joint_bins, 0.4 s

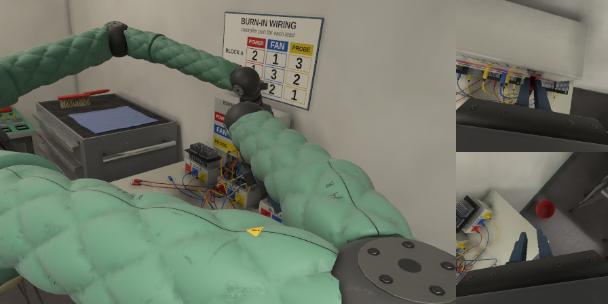R joints 125 75 -121 136 -107 87 -85, 596 -403 1088, 34 -24 -91, -57 -82 0, 20. L joints 107 16 -104 93 -105 74 -99, 870 -108 1116, 50 1 -87, 1 -100 0, 10. Torso joints 682. Base. Camera 69 -782 1476, 64 66 -39, 74 -67 6

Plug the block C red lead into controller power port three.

128 128 128 128 128 128 128 47 128 129 129 128 129 127 126 59 128 128 128 128
